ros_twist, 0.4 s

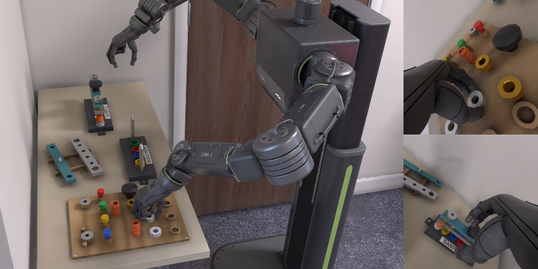R 494 -310 214, 0 0 -100, 100 0 0, 40, tips 13 13 104, 20 66 105, 5 66 105, -9 34 55, -18 32 50. L 505 185 14, 0 0 -100, -100 8 0, 24, tips 13 -21 105, 20 -58 105, 5 -58 105, -9 -33 56, -18 -33 50. Base. Camera 666 1125 856, -25 -81 -53, -96 27 4

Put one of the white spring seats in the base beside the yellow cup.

right_twist: {linear: {x: 0.000, y: 0.000, z: 0.000}, angular: {x: 0.00, y: 0.00, z: 0.00}}
right_gripper: {position: 0.040}
right_thumb: {thumb_x: 0.000, thumb_y: 0.000, thumb_z: 0.000}
right_index: {index_x: 0.000, index_y: 0.000, index_z: 0.000}
right_middle: {middle_x: 0.000, middle_y: 0.000, middle_z: 0.000}
right_ring: {ring_x: 0.000, ring_y: 0.000, ring_z: 0.000}
right_little: {little_x: 0.000, little_y: 0.000, little_z: 0.000}
left_twist: {linear: {x: -0.001, y: -0.001, z: 0.001}, angular: {x: 0.00, y: 0.00, z: 0.00}}
left_gripper: {position: 0.006}
left_thumb: {thumb_x: 0.002, thumb_y: -0.019, thumb_z: -0.006}
left_index: {index_x: -0.002, index_y: 0.006, index_z: -0.003}
left_middle: {middle_x: 0.000, middle_y: 0.006, middle_z: -0.003}
left_ring: {ring_x: 0.000, ring_y: 0.001, ring_z: -0.003}
left_little: {little_x: 0.000, little_y: 0.000, little_z: -0.002}
cmd_vel: {linear: {x: 0.000, y: 0.000}, angular: {z: 0.000}}
